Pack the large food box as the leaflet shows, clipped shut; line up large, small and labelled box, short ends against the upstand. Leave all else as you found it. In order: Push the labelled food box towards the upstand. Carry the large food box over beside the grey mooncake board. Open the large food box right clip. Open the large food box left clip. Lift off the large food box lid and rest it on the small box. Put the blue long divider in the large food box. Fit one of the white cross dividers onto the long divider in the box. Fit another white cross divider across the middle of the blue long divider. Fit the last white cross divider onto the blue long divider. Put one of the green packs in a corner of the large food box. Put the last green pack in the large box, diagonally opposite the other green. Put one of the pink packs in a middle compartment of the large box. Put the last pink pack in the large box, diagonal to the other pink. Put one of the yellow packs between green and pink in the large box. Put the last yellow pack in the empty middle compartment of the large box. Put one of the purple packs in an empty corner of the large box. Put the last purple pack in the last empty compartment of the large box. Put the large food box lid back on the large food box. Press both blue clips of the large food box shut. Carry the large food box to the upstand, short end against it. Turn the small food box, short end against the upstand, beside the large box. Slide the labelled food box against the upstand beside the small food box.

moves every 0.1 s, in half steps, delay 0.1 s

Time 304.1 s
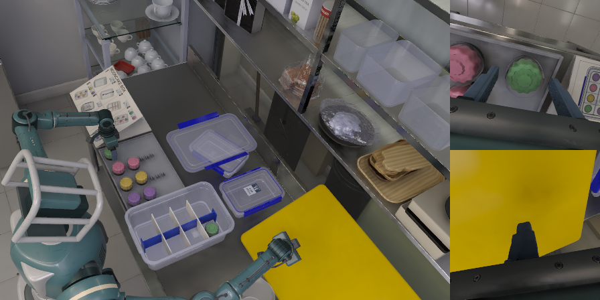C549 R607838427546576547453476585000e523802356 L415867548500600500449500586076e351793515

hold
hold
hold
hold
L500500500500500500492
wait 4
L500456500
L501412498
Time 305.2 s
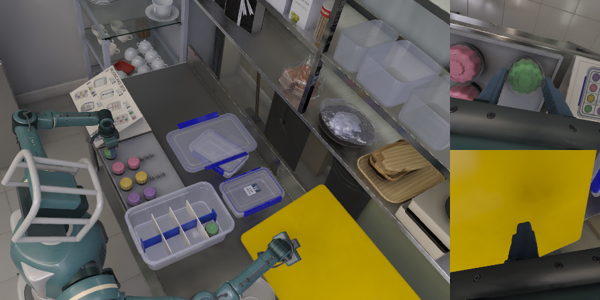C549 R607838427546576547453476585000e523802356 L415867548500600500449500586057e351793515

L505394494
L515400488
L543430468
L569460448
L582476436
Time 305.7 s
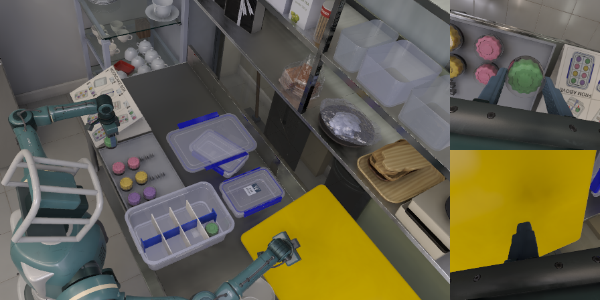C549 R607838427546576547453476585000e523802356 L420844544500600500449500586057e351792516

L582484432e561504526
Re501496498 L579488428e563498526
L577490425
L573488423
L567488417
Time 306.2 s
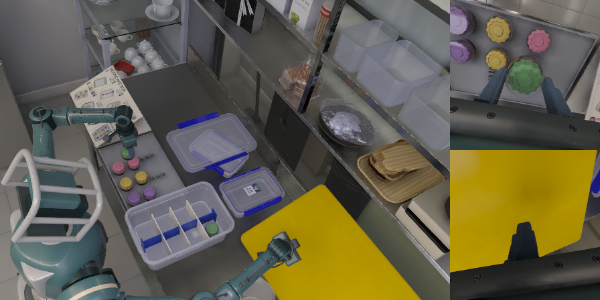C549 R607838427546576547453476585000e523802356 L442839526500600501449499586057e368793523

L562488413498502499500
L559490411
L554490408498500499500
Re500500500 L548490406e579492500
L541490402498500499500e579490495
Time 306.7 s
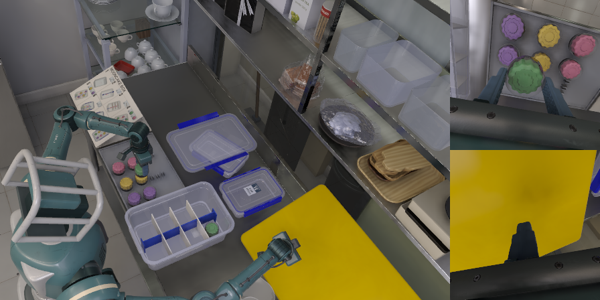C549 R608838427546576547453476585000e523801356 L458836502499600501450499586057e389794526

L537490397e584490489
L530488397
L521488396
L513488395
L506494395
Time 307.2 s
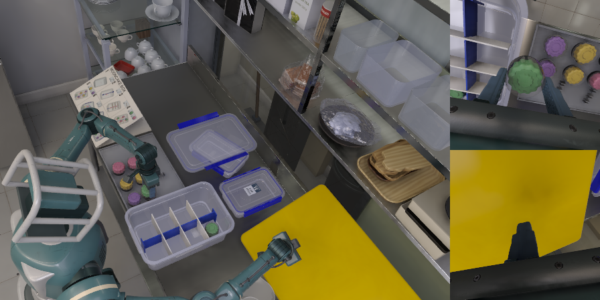C549 R608838427546576547453476585000e523802356 L468833475500600501449499586057e412791522

L501518402497502501500
L499546419
L498576452
L500588482
L499560497
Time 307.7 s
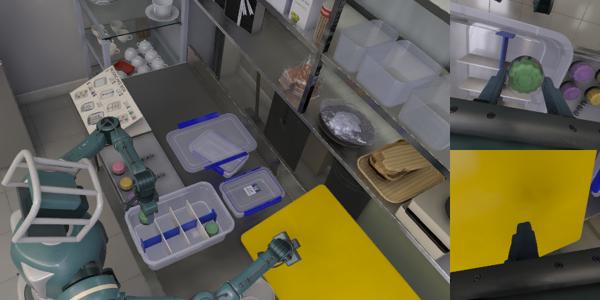C549 R608838427546576547453476585000e523802356 L468842452499600500450499587057e429795515

L500520500
hold
hold
L498530504e494508504
L495560504501498498500
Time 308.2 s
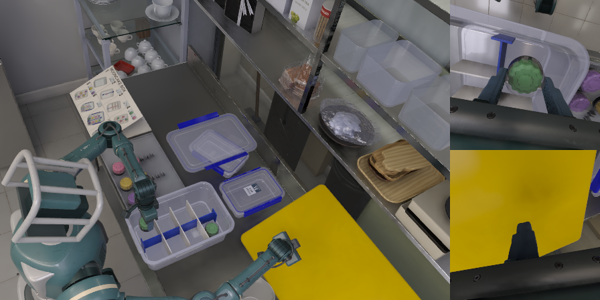C549 R607838427546576547453476585000e523802356 L468850452500600500450500587057e428799515

L496572503
L499568502
L500552500
L500534500498500499510
L500516500
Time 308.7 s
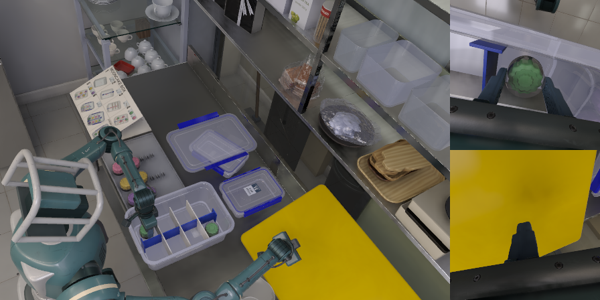C549 R607838427546576547453476585000e523801356 L468867452500600500449500586057e427807515

L500504500500500500500
hold
hold
hold
L500454500
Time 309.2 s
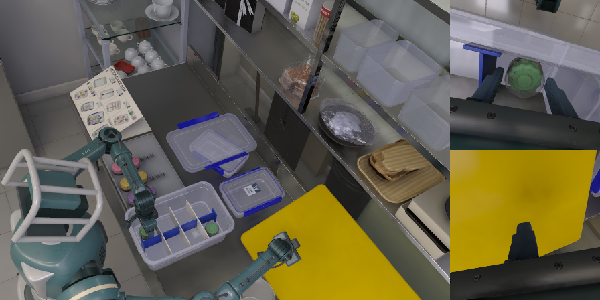C549 R607838427546576547453476585000e523801356 L468869452500600500449500586067e426808515

L500408500
L499390502e507436504
L497396501500500500513
L497400510
L497410523
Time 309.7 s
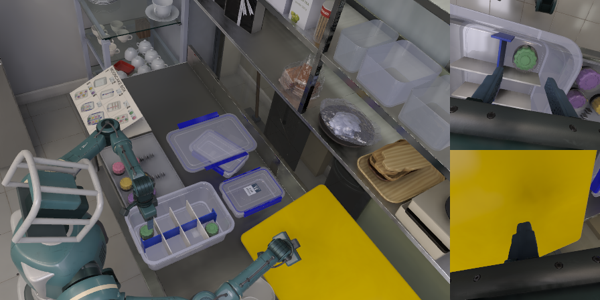C549 R607838427546576547453476585000e523802356 L468844453501600500449501586072e427796516

L497446555
L495484585
L488512597
L483522599502500501500
L478524596
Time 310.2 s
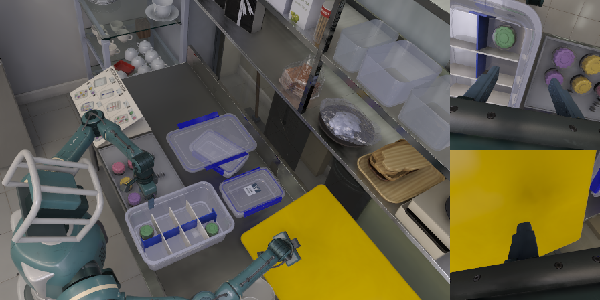C549 R607838427546576547453476585000e523802356 L466836472501600499449501586080e413792522

L471522595e410506517
L463522594e412504509
L458524591e412506505
L454524586e415502499
L448522584
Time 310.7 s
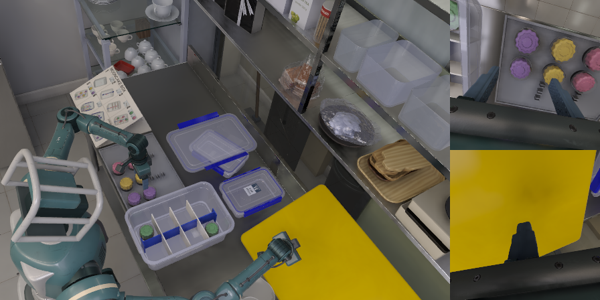C549 R607838427546576547453476585000e523801356 L456843497500600499450501586080e389795526

L443522581
L439524576
L431526573502500501500
L429524569
L426526566502498501500
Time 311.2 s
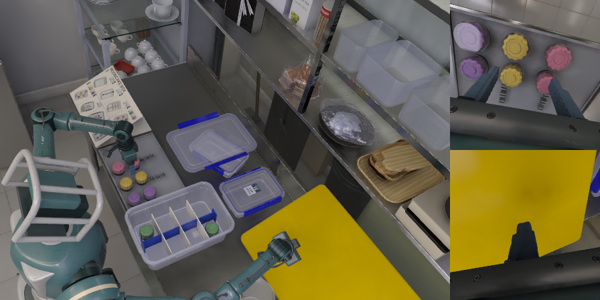C549 R607838427546576547453476585000e523801356 L439849518500600499450501586080e366795522

L430526558
L457516536
hold
hold
hold
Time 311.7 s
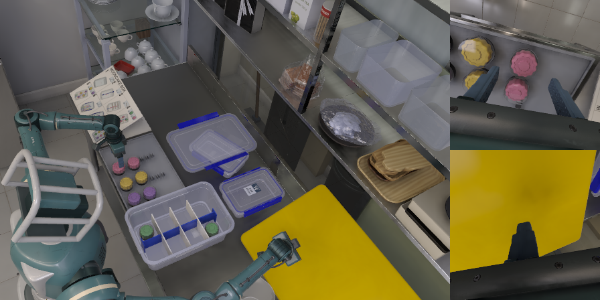C549 R607838427546576547453476585000e523801356 L427854528500600500449500586080e353793517

hold
hold
L499530497500502500500
L500558496
L499566497
L500556500
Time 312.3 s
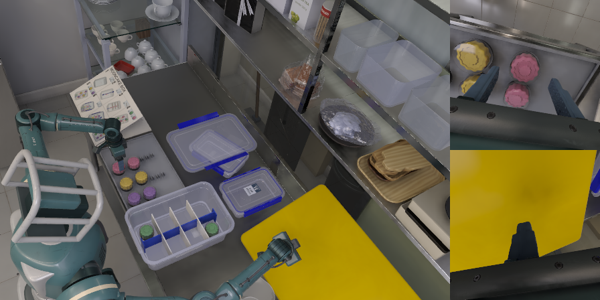C549 R607838427546576547453476585000e523801356 L427860527500600500450500586080e354794517

L500532500
hold
hold
L500500500502500501471
hold
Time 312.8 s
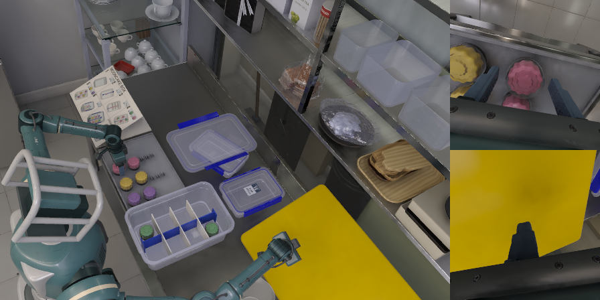C549 R607838427546576547453476585000e523801356 L427867527500600500450500586080e355795518

hold
hold
hold
hold
hold
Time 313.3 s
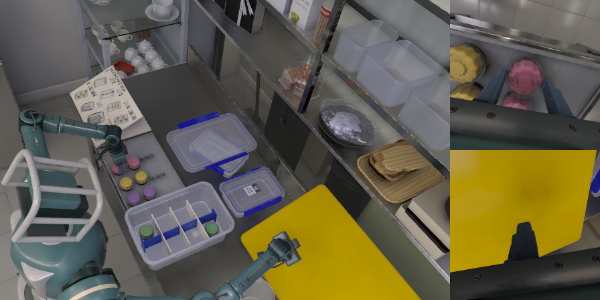C549 R607838427546576547453476585000e523801356 L427868527500600501450499586057e355795518

hold
L500456500500500500490
L504414497
L519406485
L541422469
L565444452
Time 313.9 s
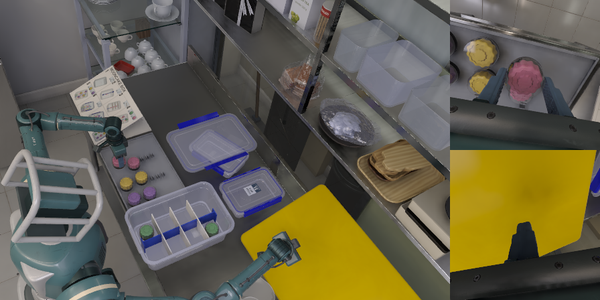C549 R607838427546575547453476585000e523801356 L430852525500600501450499586057e355794518

L577464441498500499500e578504531
L584472437e588498529
L585472435
L586470434
L585470435
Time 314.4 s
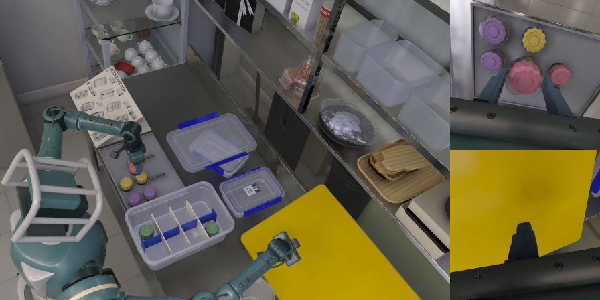C549 R607838427546576547453476585000e523801356 L452842509500600500450499586057e376794525

L585472435
L585472435
L584472437
L585470435e605480475
L585470435498502499500e599480470
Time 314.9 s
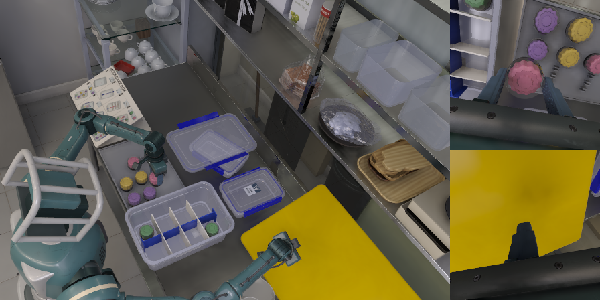C549 R607838427546576547453476585000e523801356 L475834491500600501450499586057e406793524

L585472435e596482461
L585480435e593482453
L581492438
L566528450
L543570468
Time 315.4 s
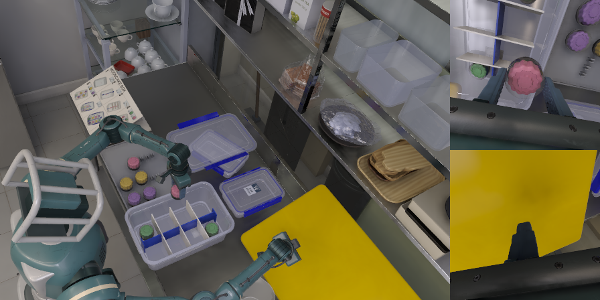C549 R608838427546576547453476585000e523802356 L498829474500600500450500587057e432788512

L522600489
L505602498
L499564502
hold
L500500500
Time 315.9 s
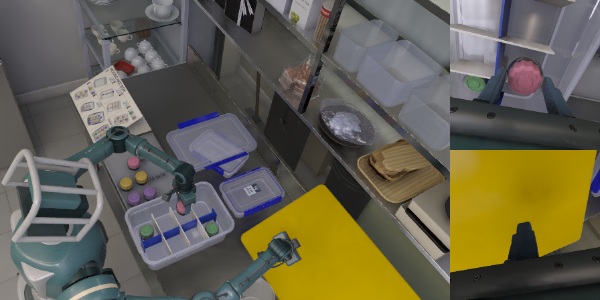C549 R607838427546576547453476585000e523801356 L502850472500600500450500587057e437799509

hold
L500506500
L500532500
L502560501e502522496
L502572501e499524497
L502566501500500500500e500528496
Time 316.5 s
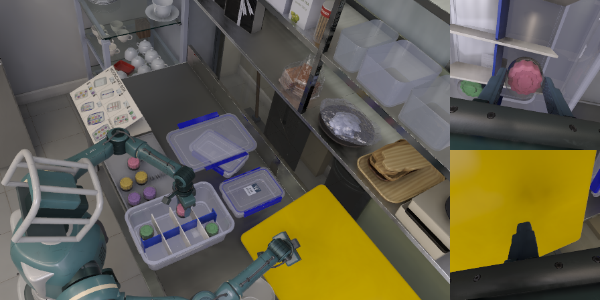C549 R607838427546576547453476585000e523801356 L502857472500600500450500587057e437801509

L501550498
L500534500500500500510
L500516500500500500509
hold
hold
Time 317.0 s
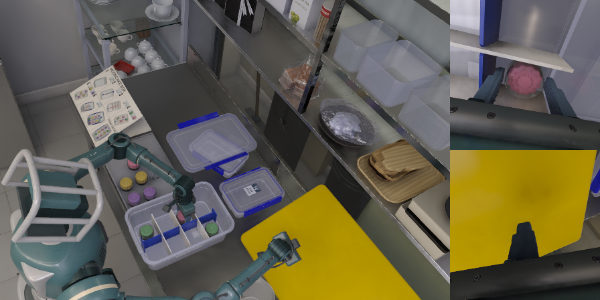C549 R607838427546576547453476585000e523801356 L502869472500600500451499587067e437807508

hold
hold
L500454500
L500408500
L500388500
L496390503500500500514e503444504
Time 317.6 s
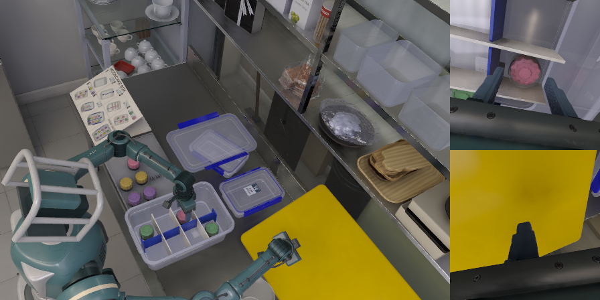C549 R607838427546576547453476585000e523801356 L502859472500600500450500587066e437803508

L486398515e489446512
L471412530
L450452553
L434494572
L425520581
